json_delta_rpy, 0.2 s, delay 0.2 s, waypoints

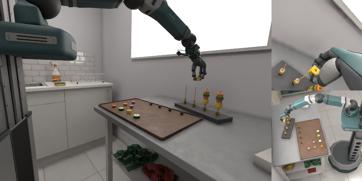R 830 47 213, 0 6 -100, 100 -4 0, 20, tips 15 29 124, 24 65 125, 6 64 125. Base. Camera 185 -549 257, 37 92 -16, 93 -37 2

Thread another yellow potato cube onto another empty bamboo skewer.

{"arm": {"position": {"x": 0.3, "y": 2.6, "z": -10.8}, "rotation": {"roll": 0.1, "pitch": -0.1, "yaw": 0.1}, "grip": 0.07, "thumb": {"thumb_x": 1.0, "thumb_y": 5.5, "thumb_z": -1.3}, "index": {"index_x": -0.5, "index_y": -2.0, "index_z": -0.5}, "middle": {"middle_x": -0.1, "middle_y": -1.3, "middle_z": -0.6}}}
